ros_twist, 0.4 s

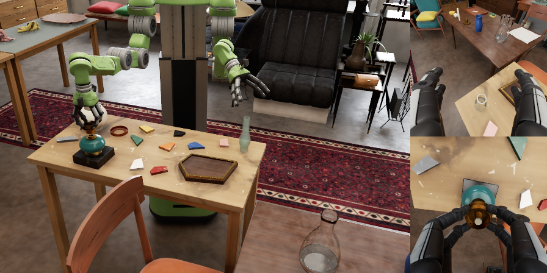R 620 -379 955, 0 0 -100, 19 98 0, 27, tips 19 -22 146, 18 21 146, -18 21 146, -18 -22 146. L 551 291 1049, 68 46 -58, 55 -83 -1, 126, tips 18 74 147, 18 -74 147, -18 -74 147, -18 74 147. Base. Camera 1994 36 1713, -86 4 -51, 3 100 2

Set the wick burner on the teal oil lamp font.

right_twist: {linear: {x: -0.001, y: 0.001, z: -0.029}, angular: {x: 0.00, y: 0.00, z: 0.00}}
right_gripper: {position: 0.013}
right_thumb: {thumb_x: 0.000, thumb_y: 0.000, thumb_z: 0.000}
right_index: {index_x: 0.000, index_y: 0.000, index_z: 0.000}
right_middle: {middle_x: 0.000, middle_y: 0.000, middle_z: 0.000}
right_ring: {ring_x: 0.000, ring_y: 0.000, ring_z: 0.000}
left_twist: {linear: {x: 0.000, y: 0.000, z: 0.000}, angular: {x: 0.00, y: 0.00, z: 0.00}}
left_gripper: {position: 0.126}
left_thumb: {thumb_x: 0.000, thumb_y: 0.000, thumb_z: 0.000}
left_index: {index_x: 0.000, index_y: 0.000, index_z: 0.000}
left_middle: {middle_x: 0.000, middle_y: 0.000, middle_z: 0.000}
left_ring: {ring_x: 0.000, ring_y: 0.000, ring_z: 0.000}
cmd_vel: {linear: {x: 0.000, y: 0.000}, angular: {z: 0.000}}
